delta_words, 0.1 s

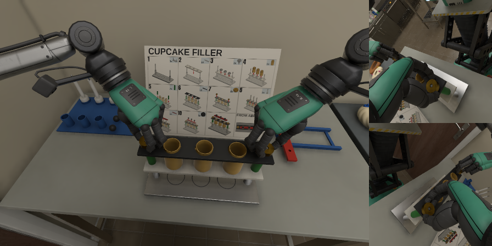R 175 329 218, 0 100 -1, -97 0 -26, 23, tips 13 27 124, 25 64 125, 7 66 125, -10 41 57, -22 41 52. L -95 330 242, 1 100 0, -80 1 59, 26, tips 15 -26 124, 24 -66 125, 6 -67 125, -10 -42 57, -22 -41 52. Base. Head 11 43. Camera 1321, -1 75 67, 100 2 0

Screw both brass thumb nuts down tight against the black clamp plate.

R up 1 tipaway 0 close 15t507528490i497487496m499487495r500500500l500500500 L near 1 cw 26 close 15t500493499i499504499m500503499r500500500l501500500
